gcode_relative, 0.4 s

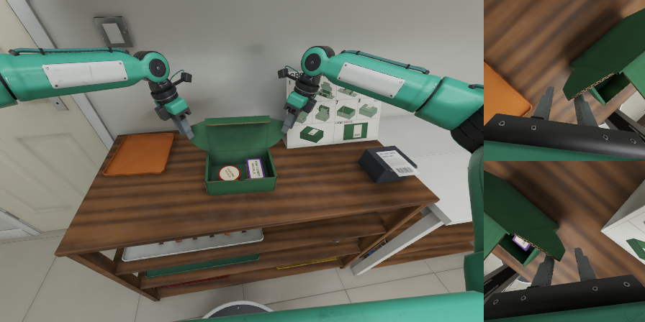R 651 -205 163, -2 23 -97, 75 -63 -17, 36. L 646 135 161, -2 -22 -97, -74 -65 17, 35. Base. Head -5 45. Camera 137 -7 527, 70 -6 -71, -8 -100 0

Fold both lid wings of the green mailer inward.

T1 G91 G1 X-2.1 Y24.1 Z-0.3 A-0.4 B2.9 C-15.1 S35.6
T2 G91 G1 X-0.4 Y-24.4 Z-0.5 A0.8 B3.1 C15.0 S35.0
